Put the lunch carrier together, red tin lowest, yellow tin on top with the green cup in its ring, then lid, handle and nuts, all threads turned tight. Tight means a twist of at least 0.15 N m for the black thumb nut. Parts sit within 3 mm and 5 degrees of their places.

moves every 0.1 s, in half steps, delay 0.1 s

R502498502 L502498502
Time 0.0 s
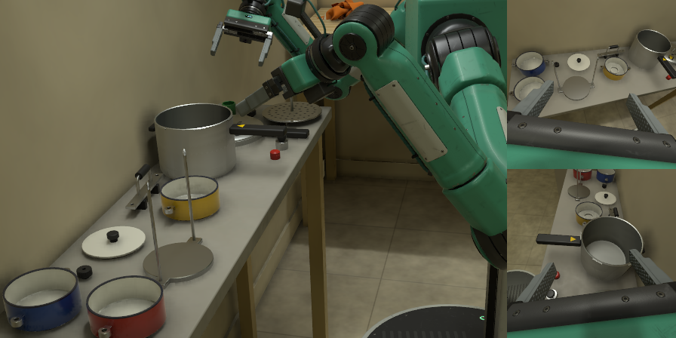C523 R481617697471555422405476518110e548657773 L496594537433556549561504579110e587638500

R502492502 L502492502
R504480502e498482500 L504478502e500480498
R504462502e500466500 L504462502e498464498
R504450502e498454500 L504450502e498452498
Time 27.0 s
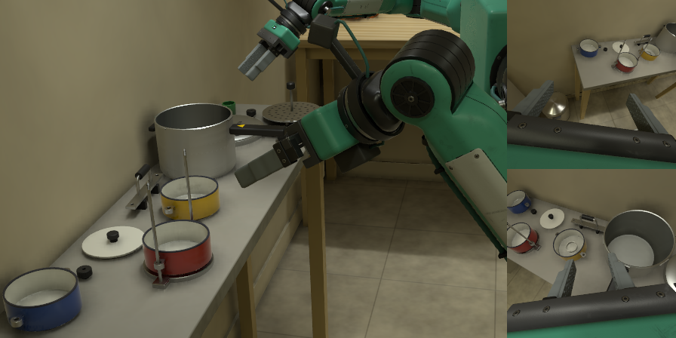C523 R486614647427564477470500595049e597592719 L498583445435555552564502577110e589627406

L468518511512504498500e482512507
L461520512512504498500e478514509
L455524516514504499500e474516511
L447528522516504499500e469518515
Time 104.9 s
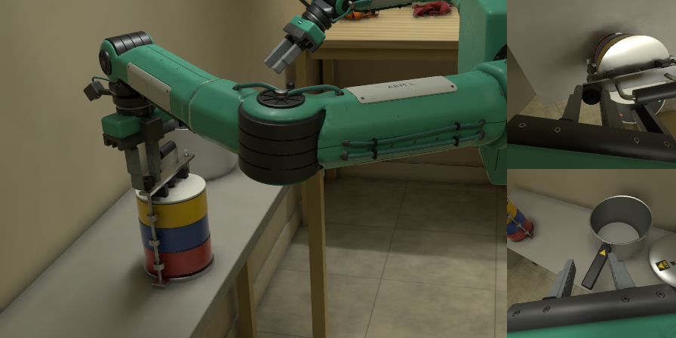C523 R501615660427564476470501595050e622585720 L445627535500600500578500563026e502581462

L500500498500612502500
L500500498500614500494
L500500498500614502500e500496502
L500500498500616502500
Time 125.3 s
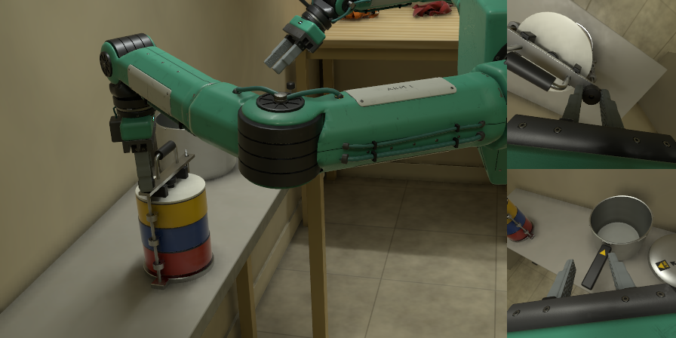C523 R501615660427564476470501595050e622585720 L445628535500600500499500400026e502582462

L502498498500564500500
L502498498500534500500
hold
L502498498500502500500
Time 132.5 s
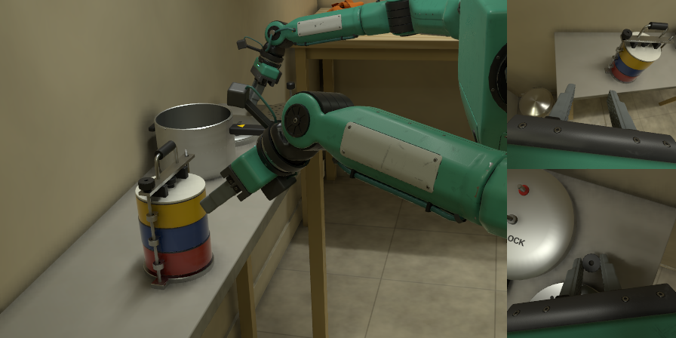C523 R484667756454588490479500598026e590601716 L478613487435564542554500584049e578585398

R468404453500494500500
R466404449500494500500
R464406446500494500500
R466408447e480472497
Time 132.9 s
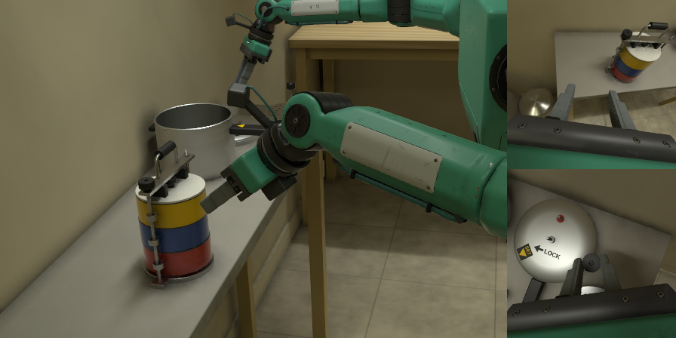C523 R478648747454588488475500597026e590596717 L478613487435564542554500584049e578585398

R466412441500496500500
R467416435500494500500
R467426423500492500500
R469436415500494500500
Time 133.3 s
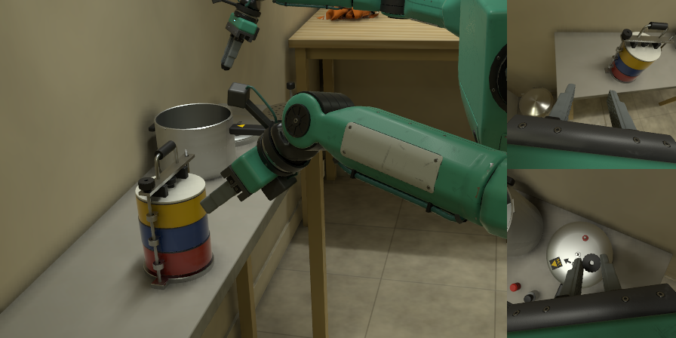C523 R470630734455588487472500596026e586591717 L478613487435564542554500584049e578585398

R474450405500494500500
R478460399498494500500
R480474395498494500500
R482484391500494502500
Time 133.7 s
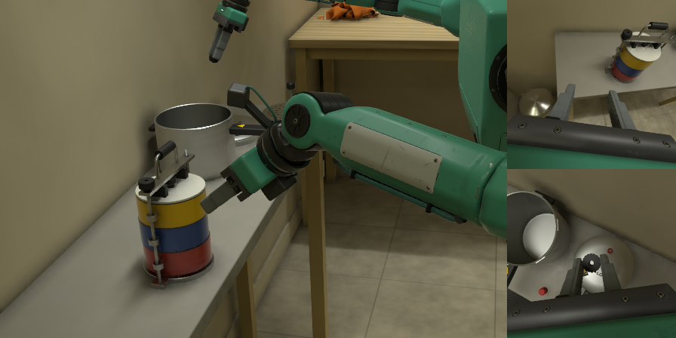C523 R464620711456588485467500595026e580589715 L478613487435564542554500584049e578585398

R487492389500494502500e478496493
R489496389500494500500e476494491
R489498389498494500500
R487500389498494500500
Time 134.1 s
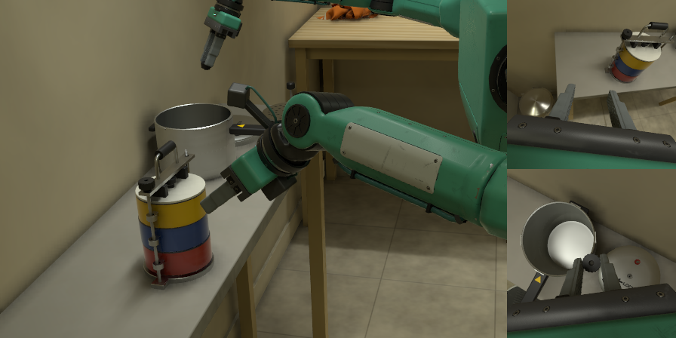C523 R461619688456588483463500593026e576588713 L478613487435564542554500584049e578585398

R486500391500494500500
R488498391500494500500
R489498389500494500500
R489498389
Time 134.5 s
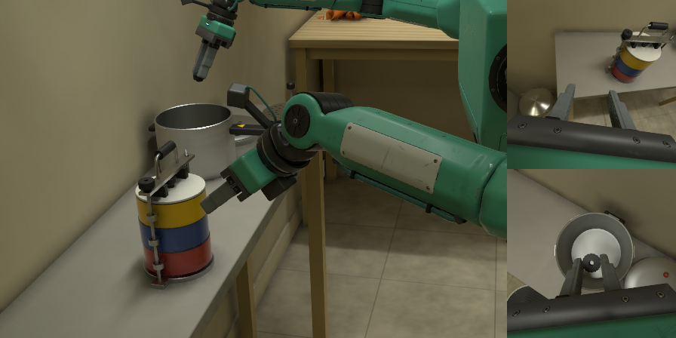C523 R458619665457588481460500591026e567589709 L478613487435564542554500584049e578585398

R489498389500494500500
R489498389e443494466
R488498391498494500500
R488496391498494502500
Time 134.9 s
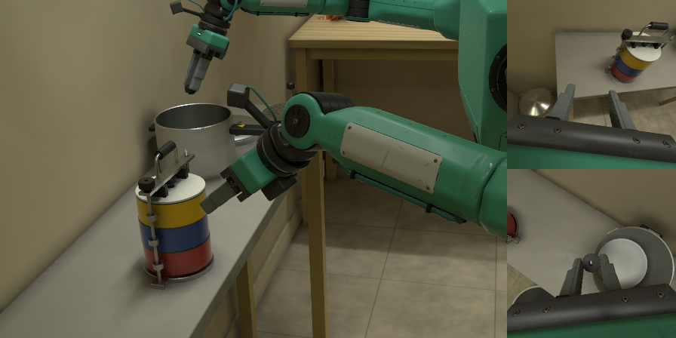C523 R456619645458588480457500590026e559588705 L478613487435564542554500584049e578585398

R488498391500494502500
R491498390500494500500
R493498390500494500500
R496498392
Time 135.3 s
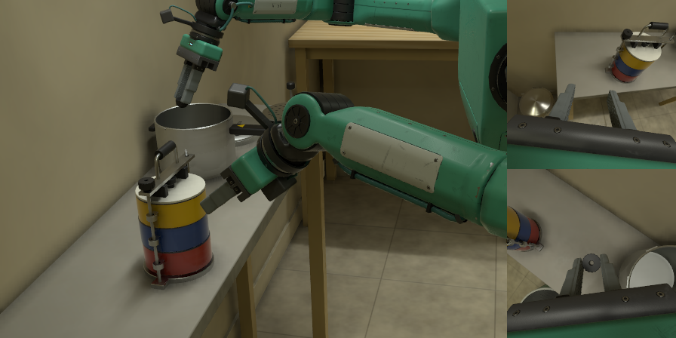C523 R453619619459588478452500588026e544588693 L478613487435564542554500584049e578584398

R502498392500496500500e446492444
R511498390500494500500e450490444
R520498395500494502500
R530498397498494502500
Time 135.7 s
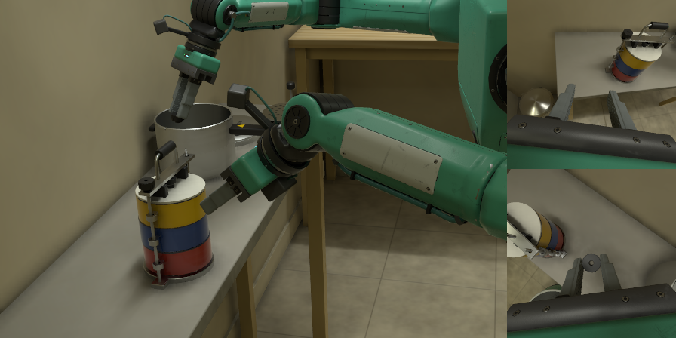C523 R454619598459588477450500587026e536587684 L478613487435564542554500584049e578585398

R536498403498494500500
R536498415
R529498433500498500500
R520498455
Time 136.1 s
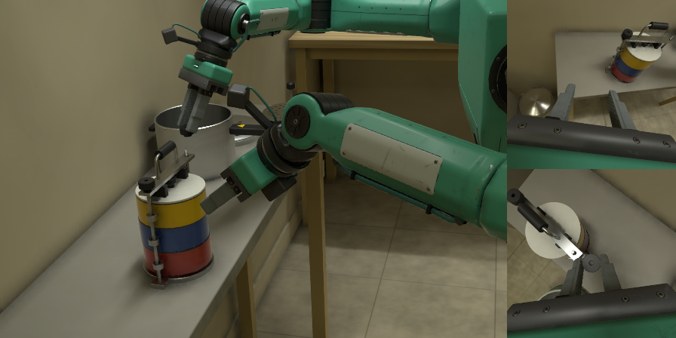C523 R460619579460588475447500585026e528586674 L478613487435564542554500584049e578585398

R511498480
R506498496
hold
hold
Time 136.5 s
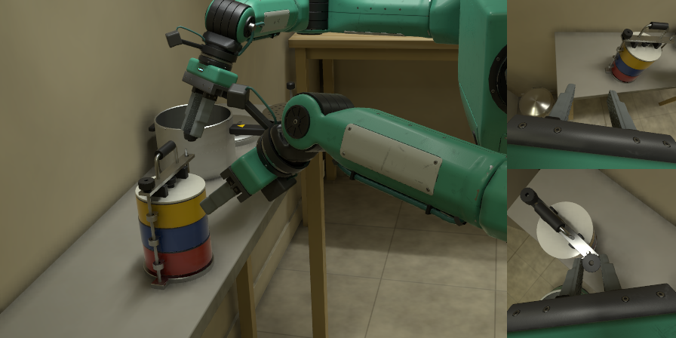C523 R462619574460588475447500585026e526586670 L478613487435564542554500584049e578585398

hold
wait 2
R502500504
hold
hold
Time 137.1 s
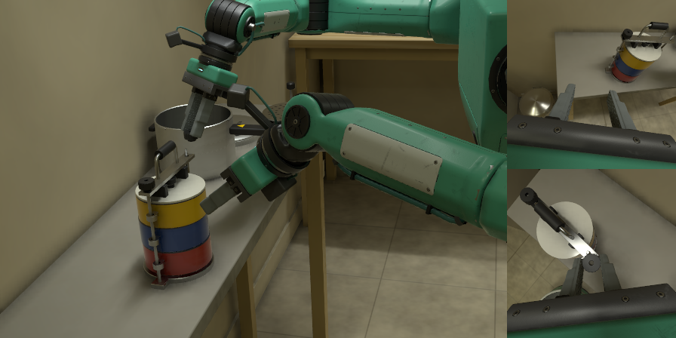C523 R462619575460588475447500585026e526586670 L478613487435564542554500584049e578585398

hold
R496498492
R489500482
R487506481
R491512488
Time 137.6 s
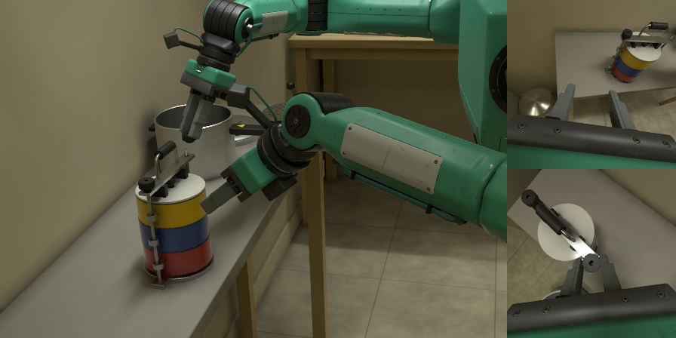C523 R460620572460588475447500585026e525586667 L478613487435564542554500584049e578585398

hold
R502502500
hold
hold
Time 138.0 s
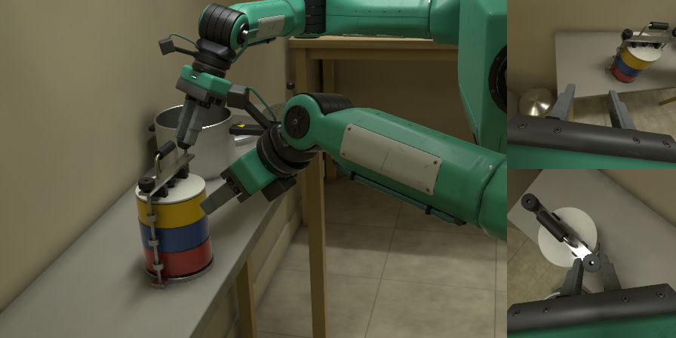C523 R459621571460588475447500585026e524587667 L478613487435564542554500584049e578585398

hold
R502502502
R502508504
R502510504
R504512502
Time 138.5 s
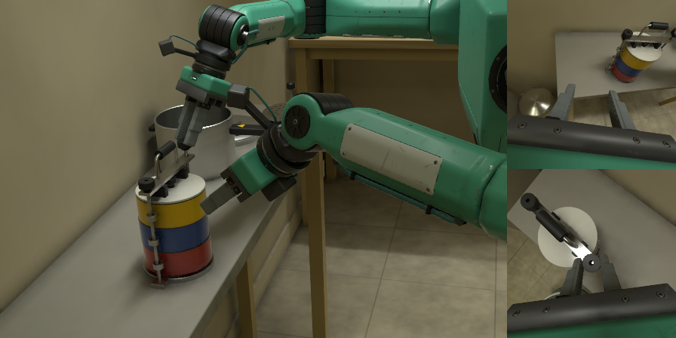C523 R459623571460588475447500585026e524588667 L478613487435564542554500584049e578585398

R502508500
R502508502
R502508502
R504508502
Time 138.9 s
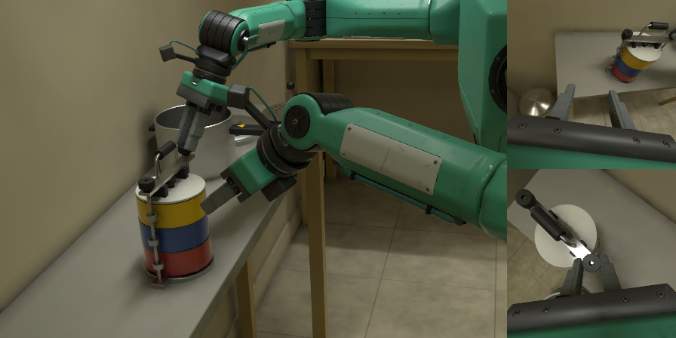C523 R459625571460588475447500585026e524589667 L478613487435564542554500584049e578585398

hold
R502498502
hold
hold
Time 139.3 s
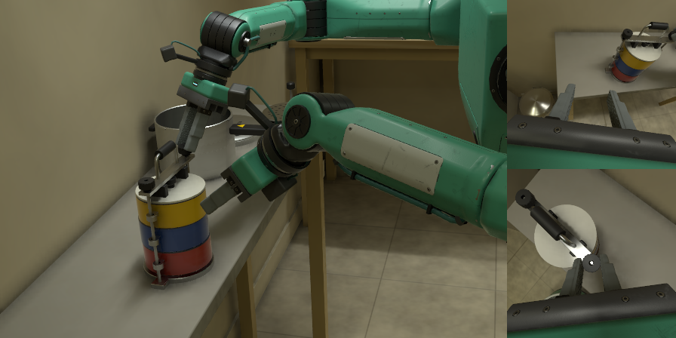C523 R459625571460588475447500585026e524589667 L478613487435564542554500584049e578585398

hold
hold
hold
R504500502506500492510
R502500502511500482507
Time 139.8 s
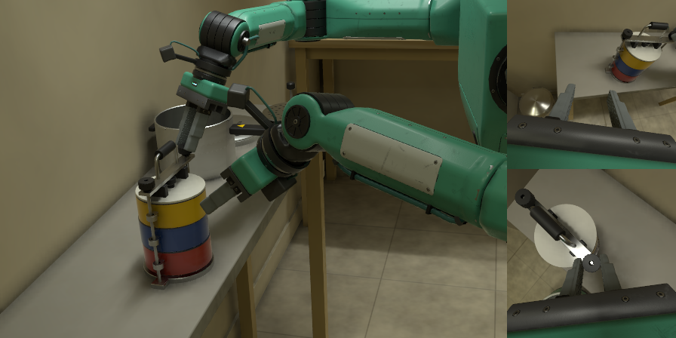C523 R459625571460588475447500585026e524589667 L478613487435564542554500584049e578585398

R502502502517500473500
R502502502523500465500
R504500500526500461500
R504498500524502463500
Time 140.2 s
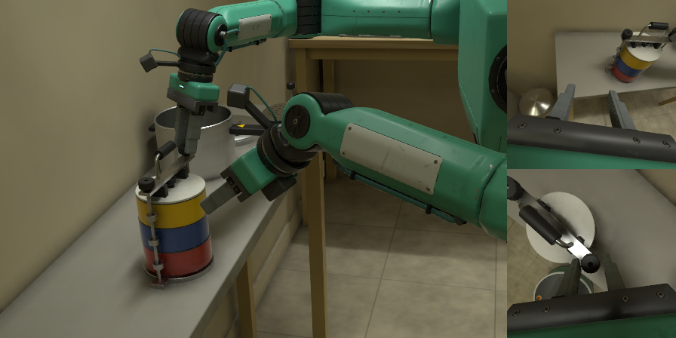C523 R459626571481597488447500585033e520585658 L478613487435564542554500584049e578585398

R504498502519502471500
R504498504513500481500
R504498504506500490500
hold
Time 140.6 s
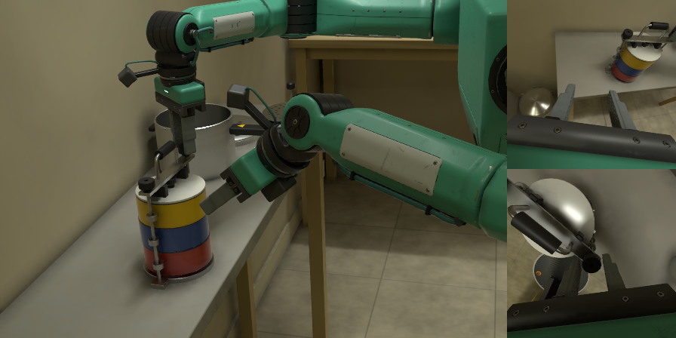C523 R459626571500600500447500585033e516581646 L478613487435564542554500584049e578585398

R504498502500500500500
hold
R502498500500502500489
R502498502500520500500
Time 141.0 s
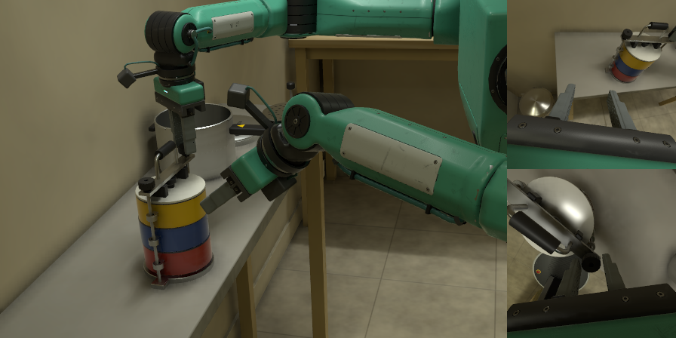C523 R459626571500600501448500585026e516581645 L478613487435564542554500584049e578585398

R502500502500540502500
R502500502500566502500
R502500502500586502494
R502500502500594500500
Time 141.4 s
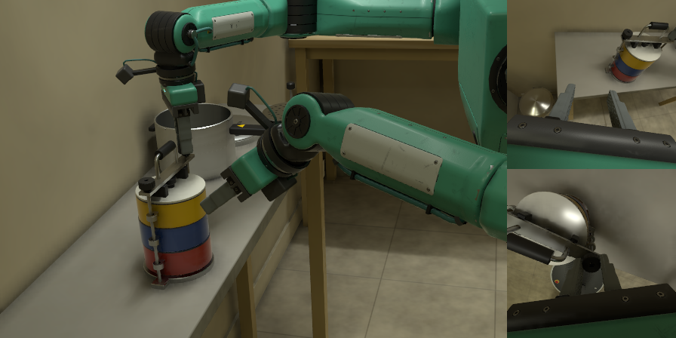C523 R459626571500600500480500598026e516581645 L478613487435564542554500584049e578585398

R502500502500596502500
R502500502500596502500
R502500502500598502500
R502500502500596500500
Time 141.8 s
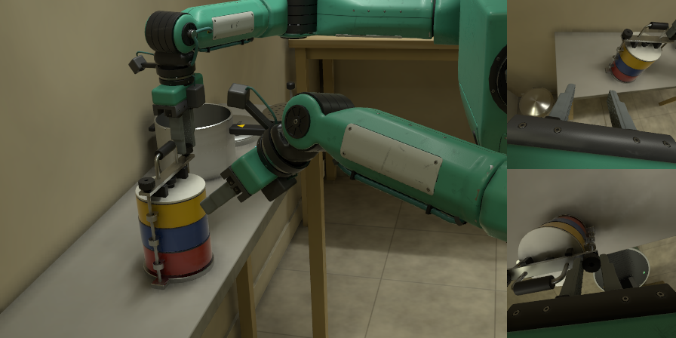C523 R459626571500600500548500588026e516581645 L478613487435564542554500584049e578585398

R502500502500596502500
R502500500500598502500
R502500500500594502500
R502500500500578500500
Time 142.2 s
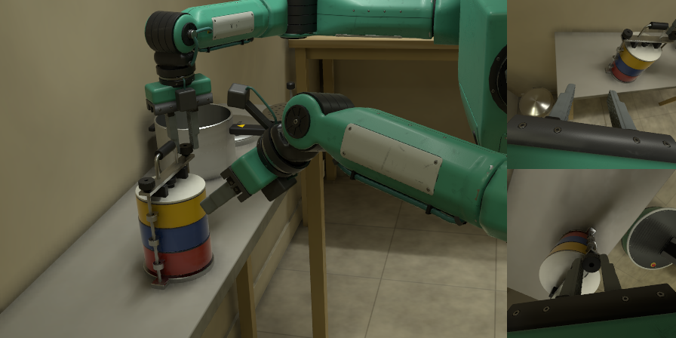C523 R459626571500600500596500529026e516581645 L478613487435564542554500584049e578585398

R502500500500556500500
R502500500500530500500
hold
hold
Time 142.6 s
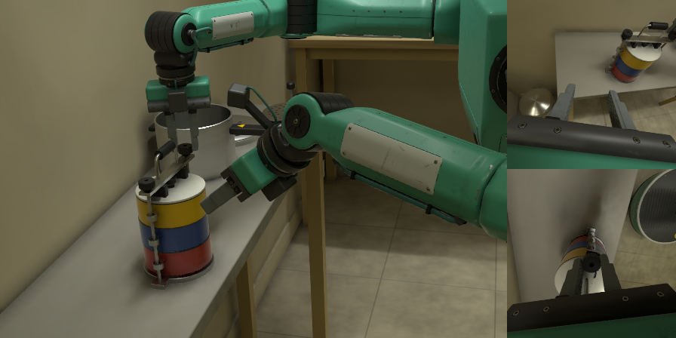C523 R459626571501600500600499503026e516581645 L478613487435564542554500584049e578585398

R502498502500500500500
hold
hold
hold
R502498502500500500500
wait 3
R502498502500496500510
R502498502500478500507
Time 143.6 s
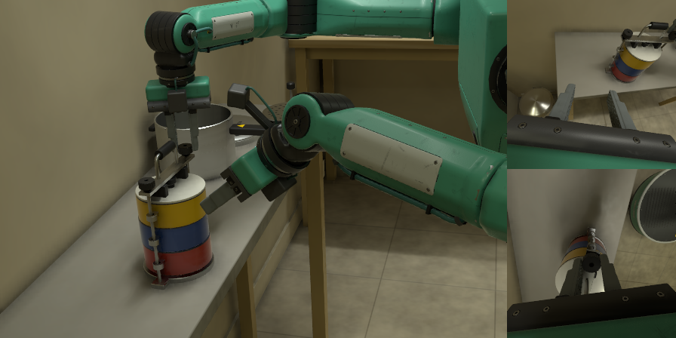C523 R459626571500600500600500502028e516581645 L478613487435564542554500584049e578585398

R502500500500454500500
R502500500500426500500
R502498500500404500500
R504498502500394500500
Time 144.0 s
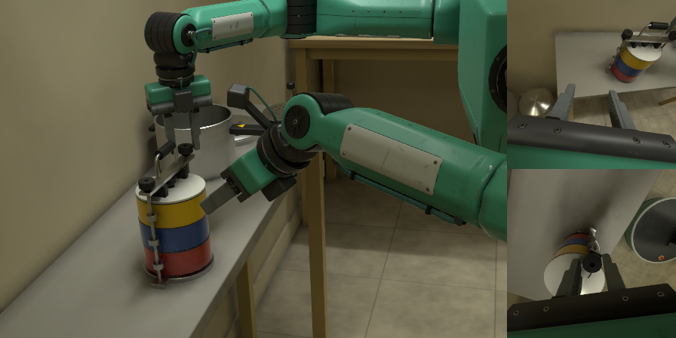C523 R459626571500600501587500550033e516581645 L478613487435564542554500584049e578585398

R504498502500392498500
R502498502498394498500
R502498502498394498500
R502498502500392500500
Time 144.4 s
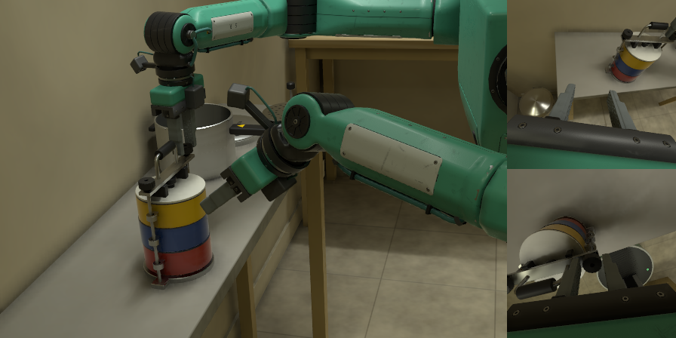C523 R459626571501600500528500596033e516581645 L478613487435564542554500584049e578585398

R504498502500392500500
R504498502500394500500
R504498502498392498500
R502498502498392498500
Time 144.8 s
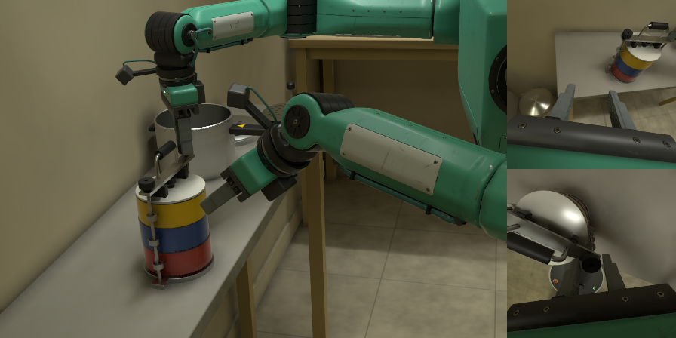C523 R459626571500600501452500588033e516581645 L478613487435564542554500584049e578585398

R502498502500392500500
R502498502500392500500
R502498502500394500500
R502498502498392498500
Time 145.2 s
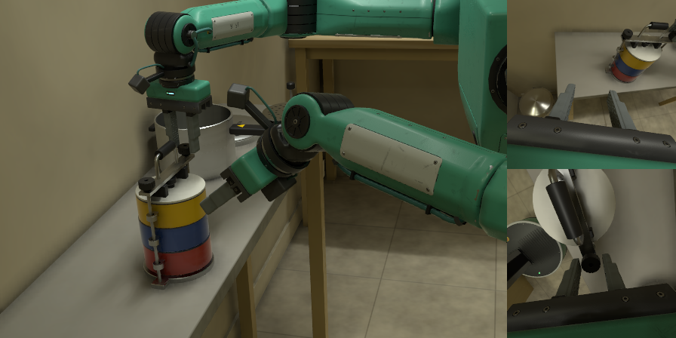C523 R459626571500600501407500538033e516581645 L478613487435564542554500584049e578585398

R504498502498392498500
R504498502500394498500
R504498500500392500500
R502498500500392500500
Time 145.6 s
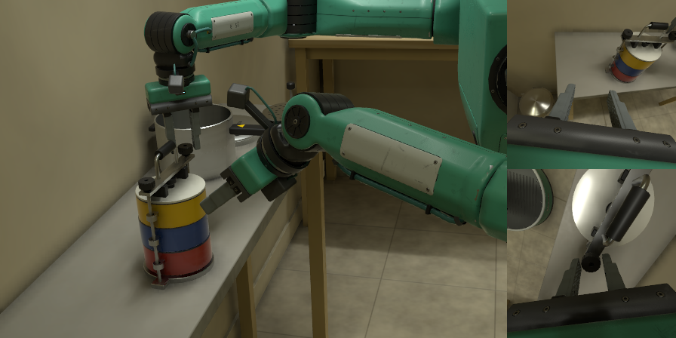C523 R459626571501600501407501463033e516581645 L478613487435564542554500584049e578585398

R502498502500396500500
R502498502500414498500
R502498502500440498489
R504498502500488500500
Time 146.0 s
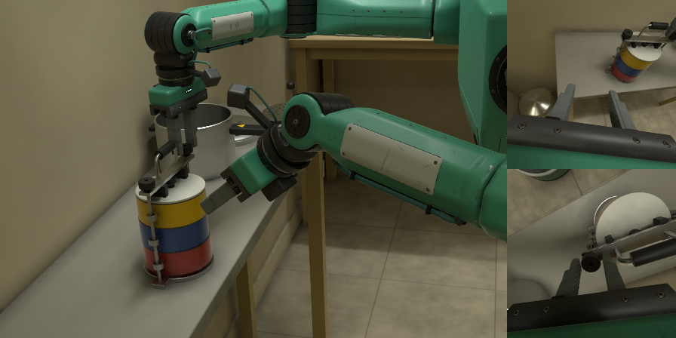C523 R459626571500600501451501413033e516581645 L478613487435564542554500584049e578585398

R504498502500532502500
R504498502500572502500
R504498502500596502500
R502498500498606502494
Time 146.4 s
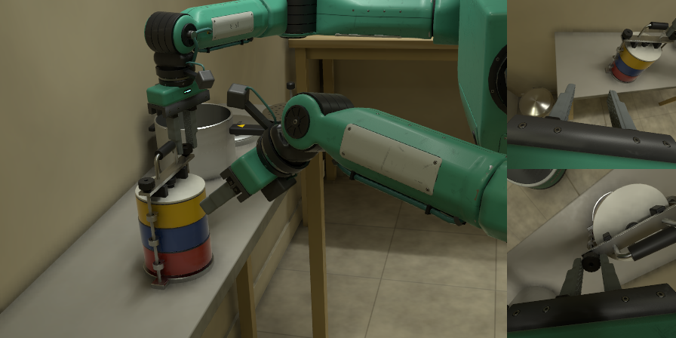C523 R459626571500600501422501438026e516581645 L478613487435564542554500584049e578585398

R502498500498608502500
R502498500500608502500
R502498500500608502500
R502498500500606502500
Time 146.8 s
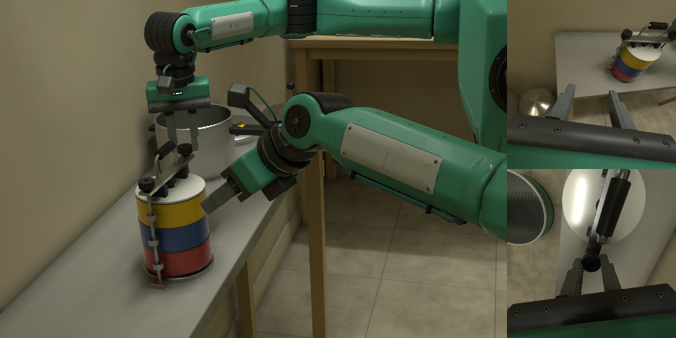C523 R459626571501600501401501511026e516581644 L478613487435564542554500584049e578585398

R502498500500608502500
R502498500500608504500
R500498500502606504500
R500498502502608502500
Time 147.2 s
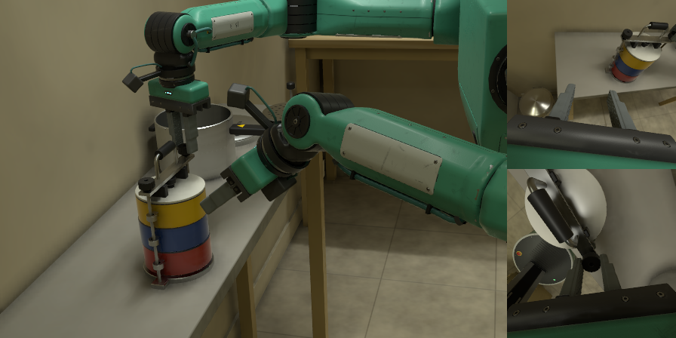C523 R459626571501600500437500577026e516581645 L478613487435564542554500584049e578585398

R500498502500608502500
R502498502500608502500
R502498502502606502500
R502498502502606502500
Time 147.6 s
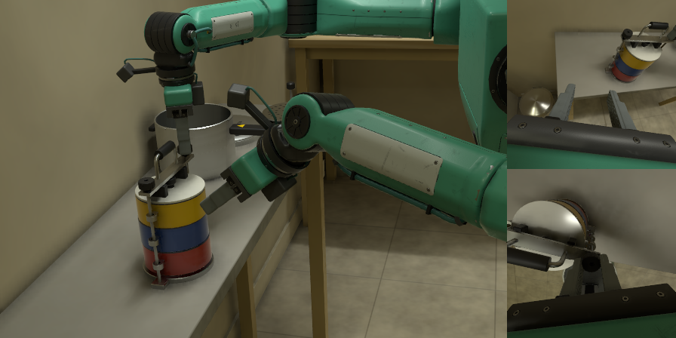C523 R459626571501600500509500600026e516581645 L478613487435564542554500584049e578585398

R502498502502608502500
R502498502502608502500
R502498502502608502500
R502498502500608502500
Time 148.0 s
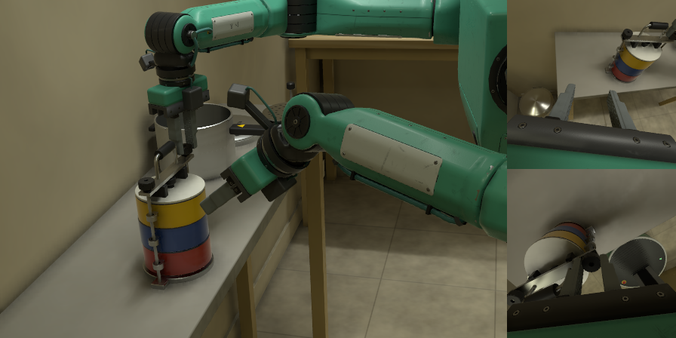C523 R459626571500600500569500572026e516581645 L478613487435564542554500584049e578585398

R502498502500604502500
R502498502500586502500
R502498502500562502500
R502498504500534500500
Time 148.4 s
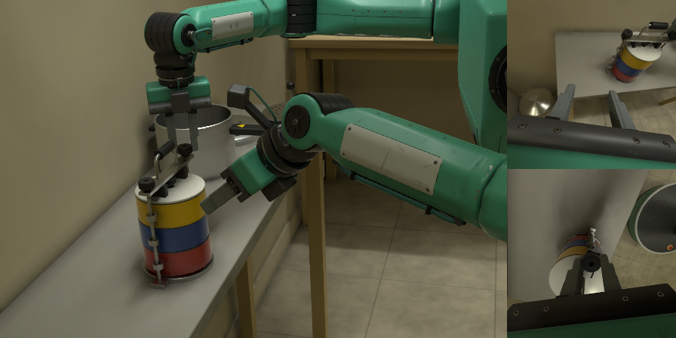C523 R459626571500600500600500509026e516581645 L478613487435564542554500584049e578585398

R502498504500514500500
hold
hold
R504498502500478500510
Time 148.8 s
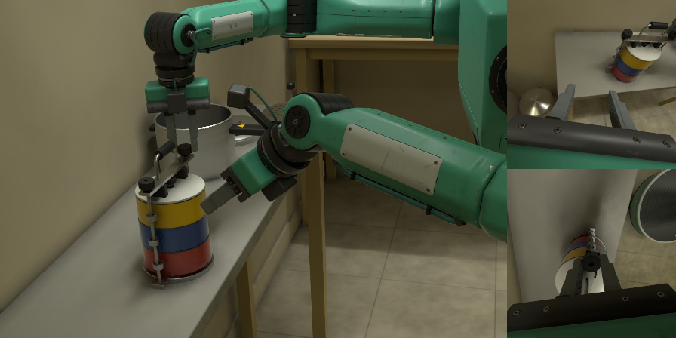C523 R459626571500600500600500502026e516581645 L478613487435564542554500584049e578585398

R504498502500452500507
R504498504500424500500
R502498502500404500500
R502498500500394500500
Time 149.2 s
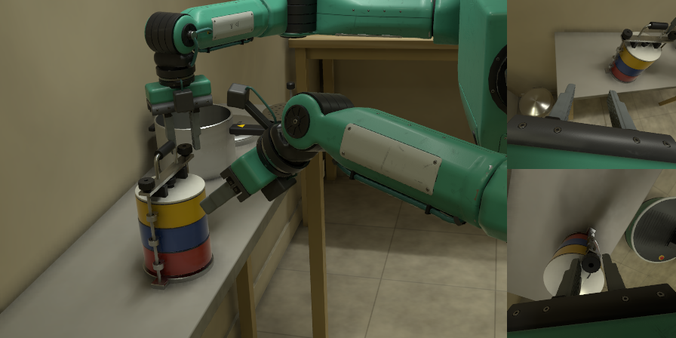C523 R459626571500600501591500541033e516581645 L478613487435564542554500584049e578585398

R502498500500392498500
R504498502500394498500
R504498502498392498500
R502498502498392500500
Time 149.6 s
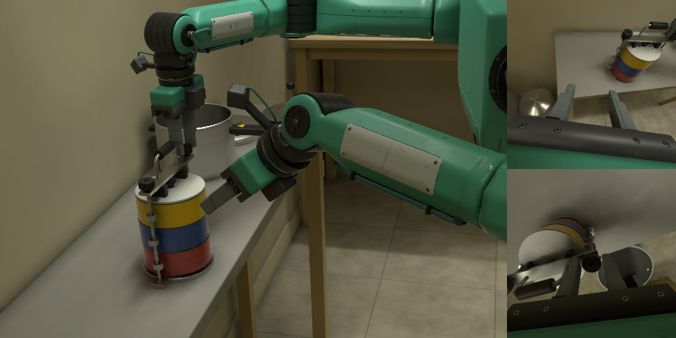C523 R459626571500600501537499593033e516581644 L478613487435564542554500584049e578585398

R502498502498392500500
R504498502500394500500
R504498502500392500500
R502498502500392500500
